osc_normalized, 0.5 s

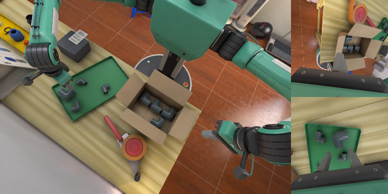R 644 -280 102, 0 0 -100, -7 -100 0, 50. L 534 304 233, 0 -42 -91, 1 -91 42, 0. Base. Camera 751 117 767, -37 -11 -92, -54 83 12

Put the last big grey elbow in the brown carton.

[-0.019, 0.012, -0.404, 0.010, -0.003, 0.046, 0.09, -0.001, 0.002, 0.000, 0.000, 0.000, 0.000, 1.00, 0.000, 0.000, 0.000]
